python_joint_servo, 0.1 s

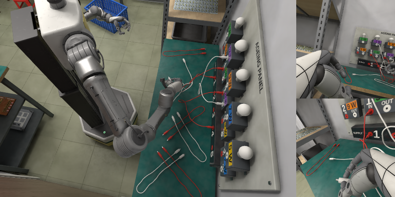R joints 9 77 -53 110 -40 3 165, 480 -272 905, 0 77 -64, 99 -8 -10, 0, tips 18 39 122, 20 61 124, 7 48 67, -11 46 60. L joints -31 21 4 140 83 -48 -7, 360 186 940, 17 -84 -52, -90 8 -42, 11, tips 17 -32 122, 18 -70 124, 7 -47 80, -11 -44 71. Torso joints 797. Base. Camera 142 -787 1868, 15 42 -90, 92 -38 -2
right.servo_j([0.162, 1.349, -0.920, 1.913, -0.706, 0.060, 2.878])
right.gripper.move(0.000)
right.move_thumb(0.018, 0.039, 0.122)
right.move_index(0.020, 0.061, 0.124)
right.move_middle(0.007, 0.048, 0.067)
right.move_ring(-0.011, 0.046, 0.060)
left.servo_j([-0.540, 0.362, 0.069, 2.439, 1.446, -0.845, -0.128])
left.gripper.move(0.011)
left.move_thumb(0.017, -0.032, 0.122)
left.move_index(0.018, -0.070, 0.124)
left.move_middle(0.007, -0.047, 0.080)
left.move_ring(-0.011, -0.044, 0.071)
torso.move(0.797)
base.move(0.000, 0.000, 0.000)

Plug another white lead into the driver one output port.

right.servo_j([0.128, 1.367, -0.932, 2.015, -0.459, -0.120, 2.754])
right.move_thumb(0.019, 0.047, 0.119)
right.move_index(0.021, 0.053, 0.120)
right.move_middle(0.007, 0.048, 0.068)
left.servo_j([-0.540, 0.362, 0.070, 2.442, 1.444, -0.845, -0.124])
left.move_thumb(0.016, -0.032, 0.122)
left.move_index(0.018, -0.070, 0.123)
torso.move(0.795)
